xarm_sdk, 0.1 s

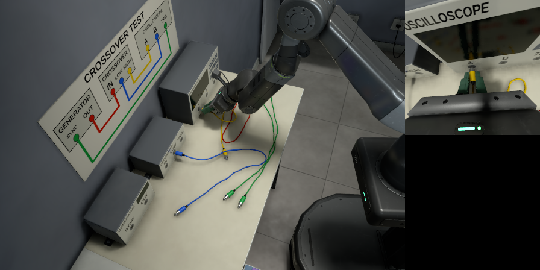R 653 -290 48, 68 -15 -72, -32 -94 -10, 13. Camera 522 497 938, 12 -59 -80, -99 -8 -9
arm.set_servo_cartesian([652.9, -289.7, 47.9, -171.7, -43.7, -24.6])
arm.set_gripper_position(97)

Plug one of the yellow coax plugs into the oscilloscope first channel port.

arm.set_servo_cartesian([656.1, -291.3, 47.1, -171.7, -43.8, -24.6])
arm.set_gripper_position(0)
